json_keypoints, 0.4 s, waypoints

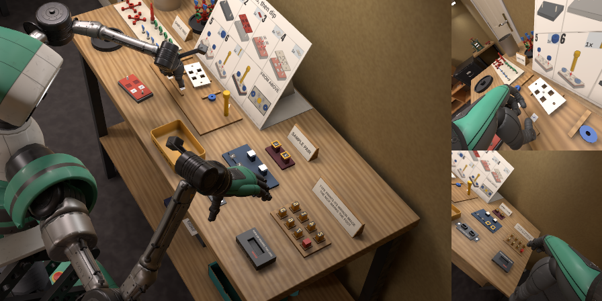R 365 -472 262, 0 0 -100, 100 0 0, 96, tips 15 -12 123, 21 106 124, 4 106 125, -13 107 122, -28 104 102. L 625 124 44, 16 -7 -99, -43 -90 0, 11, tips 17 -28 106, 17 -66 108, 6 -43 74, -10 -40 66, -22 -39 60. Base. Camera -129 -1064 1292, 41 52 -75, 79 -61 1
{"right": {"points": [364.6, -471.6, 381.6, 306.6, -471.6, 261.6, 422.6, -471.6, 261.6], "thumb": [14.9, -12.0, 123.1], "index": [21.1, 105.6, 124.2], "middle": [3.9, 106.3, 125.3], "ring": [-12.5, 106.7, 121.6], "little": [-28.2, 104.3, 102.2]}, "left": {"points": [606.7, 132.8, 162.0, 618.7, 110.0, 43.7, 632.2, 138.4, 43.8], "thumb": [17.2, -28.2, 106.3], "index": [17.4, -66.1, 107.5], "middle": [6.0, -43.1, 74.2], "ring": [-9.7, -39.8, 66.0], "little": [-21.5, -38.8, 59.8]}, "base": [0.0, 0.0, 0.000]}

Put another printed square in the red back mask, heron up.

{"right": {"points": [365.0, -471.8, 381.5, 306.9, -471.8, 261.6, 422.9, -471.8, 261.5]}, "left": {"points": [611.9, 118.4, 150.9, 631.1, 102.5, 32.5, 632.9, 134.3, 32.7], "thumb": [17.1, -27.8, 107.0], "index": [17.0, -65.9, 107.4], "middle": [5.7, -43.1, 74.5], "ring": [-9.7, -39.8, 65.9], "little": [-21.1, -39.0, 59.2]}, "base": [0.0, -0.1, 0.000]}
